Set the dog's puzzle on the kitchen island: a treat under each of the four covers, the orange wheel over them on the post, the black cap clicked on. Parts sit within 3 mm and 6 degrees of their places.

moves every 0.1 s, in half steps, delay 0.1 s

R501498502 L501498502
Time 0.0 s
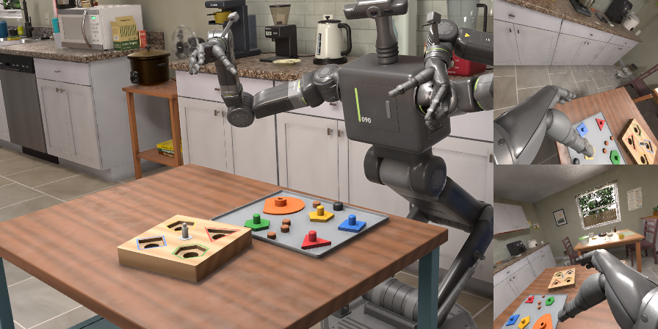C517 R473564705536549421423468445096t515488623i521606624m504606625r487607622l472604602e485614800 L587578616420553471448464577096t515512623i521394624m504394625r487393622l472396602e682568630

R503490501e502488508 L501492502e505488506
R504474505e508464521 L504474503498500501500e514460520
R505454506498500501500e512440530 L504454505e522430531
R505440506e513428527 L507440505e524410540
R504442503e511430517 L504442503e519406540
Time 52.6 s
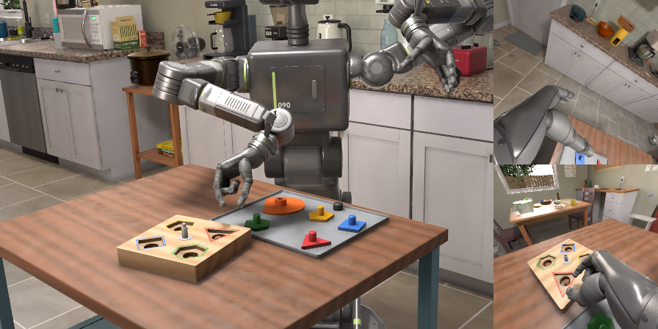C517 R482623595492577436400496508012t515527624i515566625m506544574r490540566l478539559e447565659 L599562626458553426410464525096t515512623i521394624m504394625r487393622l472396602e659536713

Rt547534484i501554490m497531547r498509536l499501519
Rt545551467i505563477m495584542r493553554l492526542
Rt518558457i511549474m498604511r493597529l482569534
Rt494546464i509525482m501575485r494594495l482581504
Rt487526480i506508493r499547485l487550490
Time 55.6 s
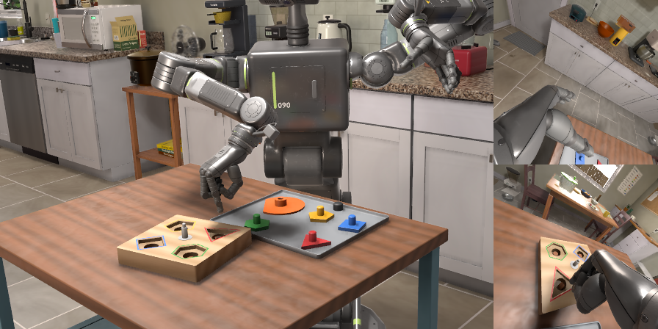C517 R476624588495599489410491457000t521544581i517548625m506543574r490540566l478539560e447559660 L599562626458553426410464525096t515512623i521394624m504394625r487393622l472396602e659536713

R491508491530476508500
R494510492530476508500
R497512493532474508500
R498512495530474508500
R498512495530476508500
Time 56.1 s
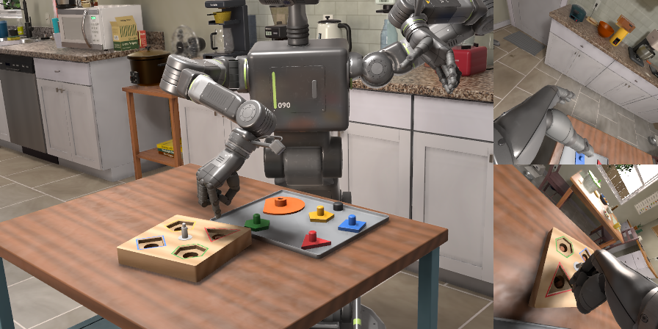C517 R475627586488598514421500438000t521544581i517548625m506543574r490540566l478539560e453561658 L599562626458553426410464525096t515512623i521394624m504394625r487393622l472396602e659536713

R498514496530476508500
R501520497527478507500
R500526500523482507500
R500532500513488505500
R498532501
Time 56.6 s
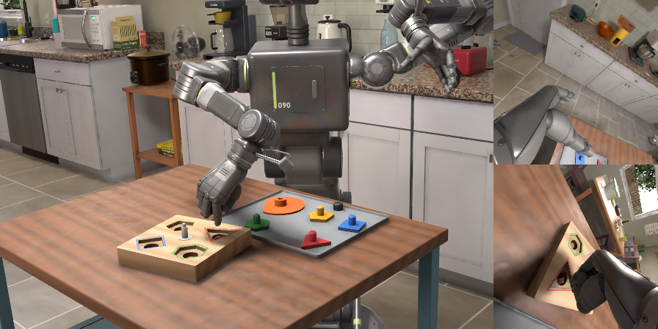C517 R474632586478592533433510427000t521544581i517548625m506543574r490540566l478539560e461566656 L599562626458553426410464525096t515512623i521394624m504394625r487393622l472396602e659536713

R498526501
R499520503500500500500
R499510503
R499504503
hold
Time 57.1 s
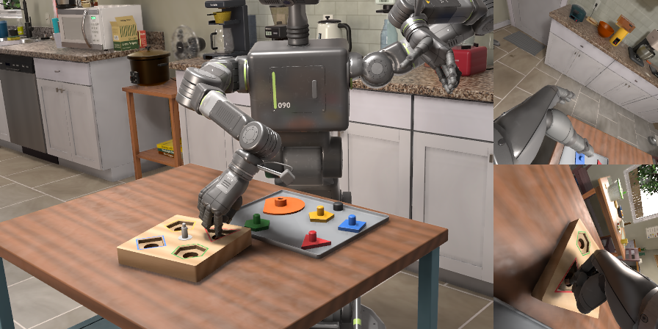C517 R474637586477591534434511426000t521544581i517548625m506543574r490540566l478539560e463570655 L599562626458553426410464525096t515512623i521394624m504394625r487393622l472396602e658536713

hold
R499500498500502500500
R498498496
R500498496i500501500
R498498495
R499498494499500498500
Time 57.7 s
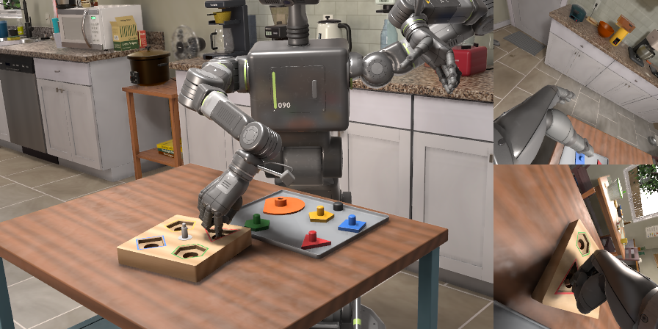C517 R474637585477591534433511426000t521544581i517547624m506543574r490540566l478539560e464570655 L599562626458553426410464525096t515512623i521394624m504394625r487393622l472396602e658536713

R499498494
R500498496
R500498496i500502501
R498498495
R498500495
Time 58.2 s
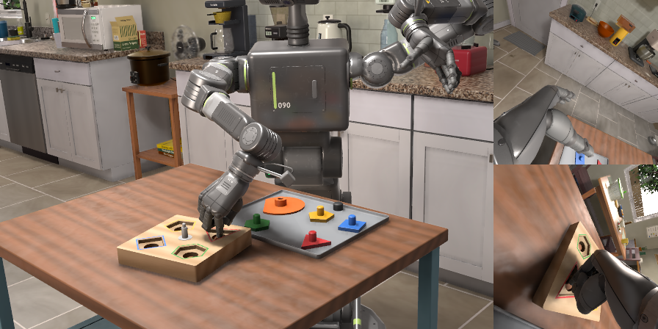C517 R475637583478591534433511426000t521544580i518546624m506543574r490540566l478539560e466571655 L599562626458553426410464525096t515512623i521394624m504394625r487393622l472396602e658536713

R498498496
R500494496
R501490497
R500486500
R499478503
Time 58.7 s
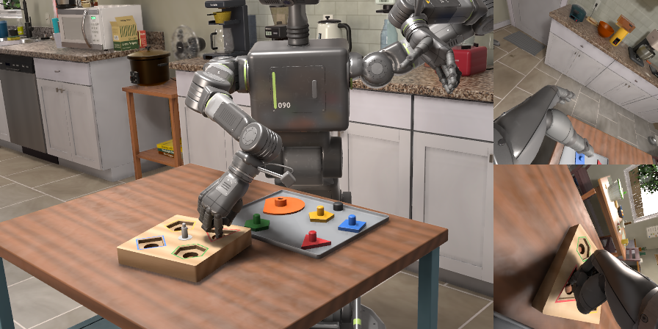C517 R475637582478591534433511426000t521544581i518548625m506543574r490540566l478539560e468572654 L599562626458553426410464525096t515512623i521394624m504394625r487393622l472396602e658536713

R496466502
R496450502
R497442503
R499446503
R499460503
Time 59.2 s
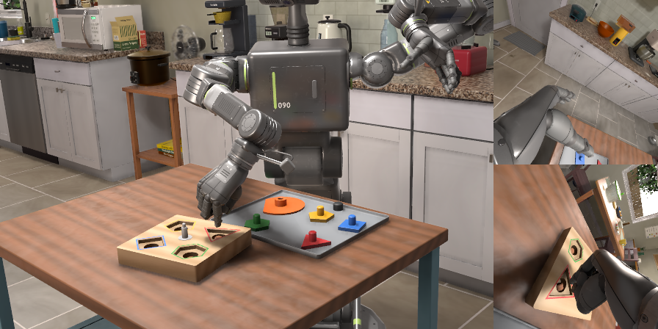C517 R475628582478592534433511426000t521544581i518548625m506543574r490540566l478539560e467567655 L599562626458553426410464525096t515512623i521394624m504394625r487393622l472396602e658536713

R499476503
hold
hold
hold
R497510508
R497526517
